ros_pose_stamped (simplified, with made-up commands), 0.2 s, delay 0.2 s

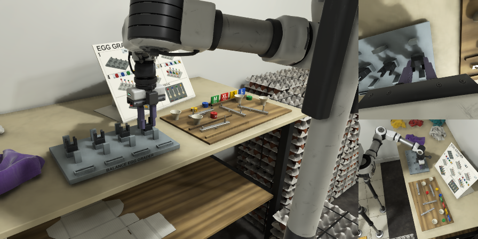R 649 268 54, 0 0 -100, 20 -98 0, 28. Base. Camera -153 518 423, 84 -38 -39, -41 -91 1
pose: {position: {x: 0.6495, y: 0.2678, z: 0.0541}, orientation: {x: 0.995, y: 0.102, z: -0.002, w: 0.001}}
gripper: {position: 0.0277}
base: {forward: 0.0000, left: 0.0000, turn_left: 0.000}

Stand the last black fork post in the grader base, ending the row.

pose: {position: {x: 0.6497, y: 0.2679, z: 0.0527}, orientation: {x: 0.995, y: 0.102, z: -0.002, w: 0.001}}
gripper: {position: 0.0377}
